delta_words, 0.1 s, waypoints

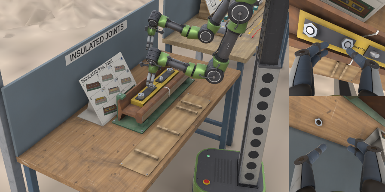R 30 1208 2535, -17 98 -4, 1 -4 -100, 53, tips 0 -36 146, 12 34 147, -12 35 146. L 41 1239 2093, -13 99 6, 25 -3 97, 45, tips 0 33 145, 12 -29 146, -12 -30 146. Base. Camera 1415, 0 54 84, 100 0 0

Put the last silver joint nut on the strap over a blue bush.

R right 7 down 34 away 28 tipaway 1 ccw 14 tipright 4 open 1t500500500i500500500m500500500 L right 2 up 14 near 54 tipaway 4 ccw 6 tipleft 11 open 4t500501500i500496500m500497500 B500500500
